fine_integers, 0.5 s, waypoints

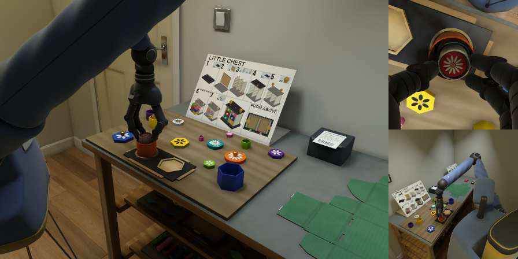R 495 46 95, -1 1 -100, -68 74 2, 36, tips 0 -30 177, 15 30 179, -15 28 178. Base. Camera 300 -876 545, 33 84 -42, 93 -36 2
49541,4561,9467,11404,-29203,-265,3640,0,-3005,17672,1517,3008,17878,-1517,2763,17793,0,0,0

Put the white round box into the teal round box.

49529,4542,9307,11394,-29187,-318,5086,0,-3858,17686,1517,3698,17884,-1517,3462,17798,-1,-4,-4
